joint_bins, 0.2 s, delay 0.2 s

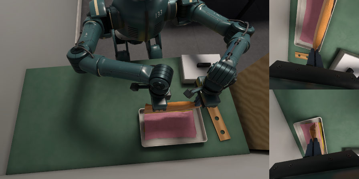R joints 111 16 -89 75 -82 98 -23, 529 -50 195, 18 -2 -98, -98 13 -18, 2. L joints 104 25 -80 75 91 -102 -46, 553 127 193, 17 -2 -99, -98 11 -17, 2. Torso joints 250. Base. Camera 659 -156 798, -34 6 -94, 20 98 -1

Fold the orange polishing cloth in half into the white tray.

128 126 126 123 121 123 124 0 127 126 128 123 121 135 124 0 128 128 128 128
